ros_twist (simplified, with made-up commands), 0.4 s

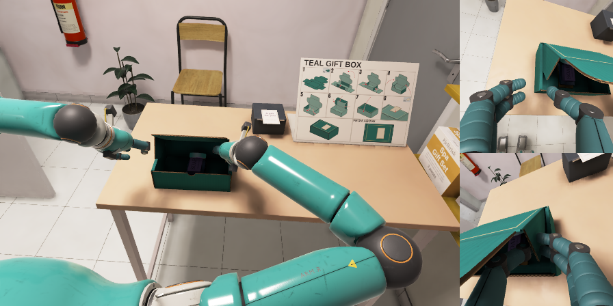R 557 -278 120, 71 24 -66, 2 -94 -33, 0, tips 0 -6 145, 12 7 143, -12 10 146. L 498 -36 162, 59 -15 -79, 0 -98 18, 31, tips 0 24 145, 12 -24 146, -12 -24 146. Base. Camera -64 -291 667, 75 1 -66, 4 -100 4

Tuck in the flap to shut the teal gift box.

right_twist: {linear: {x: 0.000, y: 0.000, z: 0.000}, angular: {x: 0.00, y: 0.00, z: 0.00}}
right_gripper: {position: 0.000}
right_thumb: {thumb_x: 0.000, thumb_y: 0.000, thumb_z: 0.000}
right_index: {index_x: 0.000, index_y: 0.003, index_z: 0.000}
right_middle: {middle_x: 0.000, middle_y: -0.003, middle_z: -0.003}
left_twist: {linear: {x: 0.036, y: 0.000, z: 0.141}, angular: {x: 0.31, y: 0.57, z: -0.08}}
left_gripper: {position: 0.018}
left_thumb: {thumb_x: 0.000, thumb_y: -0.015, thumb_z: 0.000}
left_index: {index_x: 0.000, index_y: 0.014, index_z: 0.000}
left_middle: {middle_x: 0.000, middle_y: 0.010, middle_z: -0.001}
cmd_vel: {linear: {x: 0.000, y: 0.000}, angular: {z: 0.000}}
